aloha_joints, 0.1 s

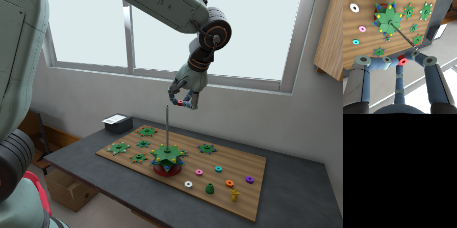R joints 30 9 100 37 72 -109, 443 -103 297, 23 47 -85, 37 77 52, 21, tips 0 -12 132, 18 10 147, -20 10 148. Torso joints 278. Base. Camera -35 -435 482, 73 58 -36, 62 -78 0
[0.531, 0.154, 1.739, 0.652, 1.253, -1.897, 0.14, 0.000, -0.012, 0.132, 0.018, 0.010, 0.147, -0.020, 0.010, 0.148, 0.278, 0.000, 0.000, 0.000]

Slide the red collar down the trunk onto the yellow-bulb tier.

[0.475, 0.109, 1.774, 0.650, 1.261, -1.885, 0.04, 0.000, -0.012, 0.132, 0.010, 0.009, 0.145, -0.012, 0.008, 0.145, 0.278, 0.000, 0.000, 0.000]
